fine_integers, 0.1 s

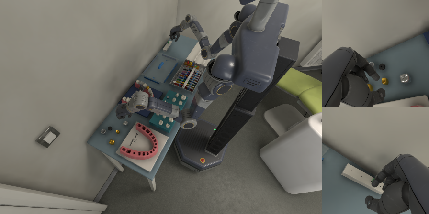R 571 -432 107, 2 1 -100, 100 -2 2, 9, tips 15 30 124, 15 64 126, 6 44 74, -10 40 66, -21 39 60. L 475 415 174, 0 0 -100, -97 -26 0, 8, tips 15 -31 124, 15 -63 125, 6 -44 75, -10 -40 66, -21 -39 60. Base. Camera 72 751 1025, 25 -48 -84, -88 -47 0
57069,-43242,10660,22421,21871,325,907,1499,2984,12403,1507,6429,12552,626,4353,7431,-993,4044,6585,-2116,3875,5961,47501,41504,17396,24903,-19145,-39,784,1487,-3061,12414,1537,-6298,12533,636,-4391,7482,-1002,-3985,6604,-2148,-3905,5973,0,0,0

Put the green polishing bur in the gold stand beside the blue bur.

61213,-45313,9639,23943,20203,107,896,1511,2962,12406,1573,6355,12548,611,4395,7401,-997,4050,6581,-2130,3904,5917,47499,41516,17388,24892,-19137,-44,821,1478,-3005,12483,1475,-6351,12553,632,-4380,7479,-1005,-3987,6608,-2124,-3905,5983,11,9,0
